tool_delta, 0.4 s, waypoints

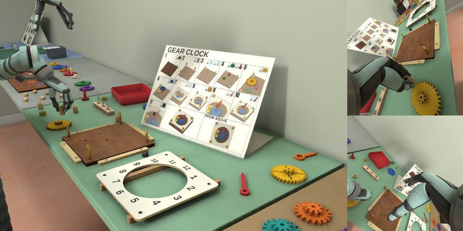R -367 102 1044, 0 100 -1, 83 0 55, 81, tips 13 -10 103, 18 89 104, 3 90 105. L -398 386 1103, -1 100 1, -98 -1 18, 11, tips 13 -25 105, 18 -49 106, 3 -49 106. Base. Camera 461, -1 36 93, 100 2 0

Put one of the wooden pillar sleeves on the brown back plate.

R500500500 L575449480500500515489t501492498i500506498m500503499 B500500500
